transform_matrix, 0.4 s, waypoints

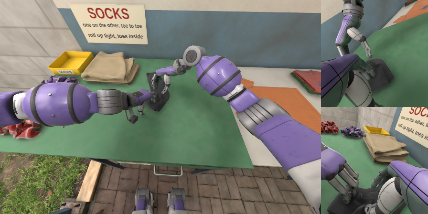R 553 6 883, -25 23 -94, 64 77 2, 38, tips 15 20 124, 21 74 125, 4 74 125, -13 74 122. L 466 59 848, 14 -11 -98, -79 58 -18, 73, tips 15 -3 124, 21 -91 125, 4 -91 125, -13 -91 122. Base. Head 0 55. Camera 167 0 1277, 57 0 -82, 0 -100 0
right matrix: -0.728 0.636 -0.255 0.553 0.593 0.771 0.231 0.006 0.343 0.017 -0.939 0.883; gripper: 0.038; thumb: 0.015 0.020 0.124; index: 0.021 0.074 0.125; middle: 0.004 0.074 0.125; ring: -0.013 0.074 0.122
left matrix: -0.590 -0.794 0.144 0.466 -0.807 0.581 -0.107 0.059 0.001 -0.180 -0.984 0.848; gripper: 0.073; thumb: 0.015 -0.003 0.124; index: 0.021 -0.091 0.125; middle: 0.004 -0.091 0.125; ring: -0.013 -0.091 0.122
base: 0.000 0.000 0.000
head: -0.001 0.961

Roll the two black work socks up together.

right matrix: -0.790 0.601 -0.121 0.544 0.559 0.788 0.260 -0.022 0.251 0.138 -0.958 0.892; gripper: 0.039; ring: -0.013 0.075 0.122
left matrix: -0.590 -0.794 0.145 0.466 -0.807 0.581 -0.107 0.058 0.001 -0.180 -0.984 0.848; thumb: 0.015 -0.002 0.124
